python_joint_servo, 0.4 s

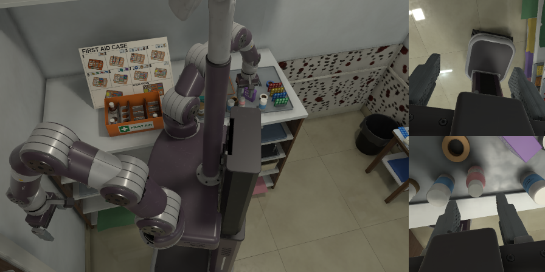R joints 122 46 28 71 0 35 -51, -179 -578 111, 1 1 -100, -94 -33 -1, 50. L joints -1 23 20 108 0 29 2, 418 179 213, 0 0 -100, 0 -100 0, 94. Torso joints 816. Base. Camera -78 499 1168, 5 -60 -80, -99 -11 2
right.servo_j([2.123, 0.804, 0.492, 1.241, 0.004, 0.618, -0.890])
right.gripper.move(0.050)
left.servo_j([-0.026, 0.408, 0.349, 1.880, -0.001, 0.506, 0.027])
left.gripper.move(0.094)
torso.move(0.816)
base.move(0.000, 0.000, 0.000)

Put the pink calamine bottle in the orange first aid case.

right.servo_j([2.106, 0.914, 0.486, 1.164, 0.005, 0.590, -0.872])
left.servo_j([-0.025, 0.409, 0.349, 1.880, -0.001, 0.505, 0.025])
